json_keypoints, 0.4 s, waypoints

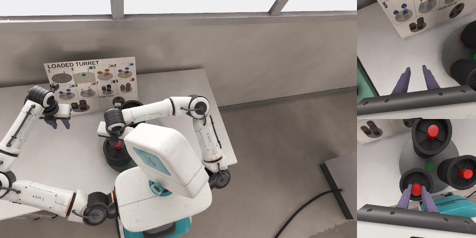R 299 124 223, 0 -1 -100, -41 -91 1, 32. L 439 346 203, 0 0 -100, -21 -98 0, 41. Base. Camera -26 146 1196, 35 -30 -89, -28 -94 20
{"right": {"points": [298.3, 125.3, 342.9, 309.2, 147.8, 222.8, 288.0, 100.6, 223.1]}, "left": {"points": [438.8, 346.1, 322.8, 432.7, 316.2, 202.8, 445.5, 375.8, 202.8]}, "base": [0.0, 0.0, 0.000]}

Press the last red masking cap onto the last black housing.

{"right": {"points": [297.3, 125.4, 329.9, 306.1, 144.1, 209.9, 289.0, 106.0, 210.0]}, "left": {"points": [438.4, 345.2, 323.1, 432.9, 315.9, 202.9, 445.2, 375.6, 203.3]}, "base": [-0.2, 0.0, 0.000]}
